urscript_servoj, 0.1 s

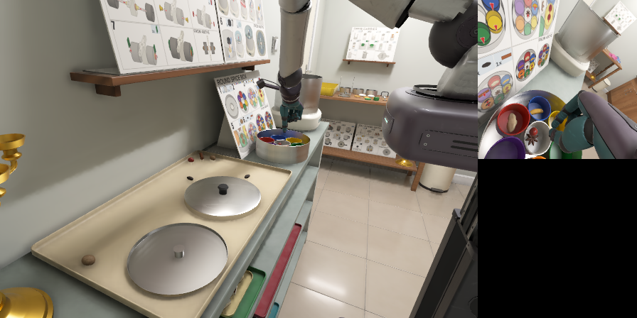R joints 6 65 -38 98 9 6 57, 454 -362 102, 0 1 -100, 9 -100 -1, 0, tips 15 38 124, 17 54 125, 6 43 71, -10 40 63, -21 39 57. Torso joints 864. Base. Camera 199 620 400, 38 -84 -40, -90 -43 4
servoj([0.0962, 1.1353, -0.6680, 1.7056, 0.1597, 0.1083, 1.0028])
rq_move(255)
set_thumb([0.015, 0.038, 0.124])
set_index([0.017, 0.054, 0.125])
set_middle([0.006, 0.043, 0.071])
set_ring([-0.010, 0.040, 0.063])
set_little([-0.021, 0.039, 0.057])
set_torso([0.864])
set_base([0.000, 0.000, 0.0000])

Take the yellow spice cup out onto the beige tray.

servoj([0.1973, 1.1597, -0.6665, 1.6582, 0.1617, 0.1159, 0.9896])
set_thumb([0.015, 0.041, 0.124])
set_index([0.017, 0.051, 0.125])
set_middle([0.006, 0.044, 0.074])
set_ring([-0.010, 0.040, 0.066])
set_little([-0.021, 0.039, 0.060])
